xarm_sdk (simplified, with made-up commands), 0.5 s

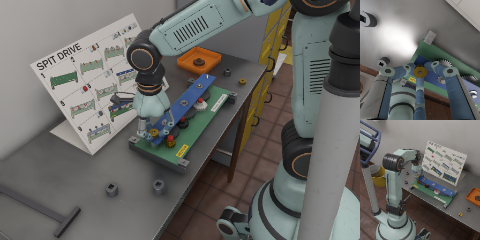R 344 99 953, -1 0 -100, -1 -100 0, 23, tips 0 -19 146, 17 8 146, -17 10 146. Base. Camera 9 547 1499, 36 -65 -67, -87 -50 1
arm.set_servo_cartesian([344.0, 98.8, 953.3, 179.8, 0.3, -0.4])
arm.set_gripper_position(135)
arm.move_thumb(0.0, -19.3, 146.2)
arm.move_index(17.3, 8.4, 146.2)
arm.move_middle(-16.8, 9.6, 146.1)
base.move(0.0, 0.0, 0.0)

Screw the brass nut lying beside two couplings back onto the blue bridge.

arm.set_servo_cartesian([344.9, 98.6, 953.4, 179.7, 0.2, -37.5])
arm.set_gripper_position(43)
arm.move_thumb(0.0, -4.4, 139.0)
arm.move_index(-4.6, 3.5, 135.0)
arm.move_middle(-1.2, -3.8, 135.6)
base.move(-0.1, -0.1, 0.0)
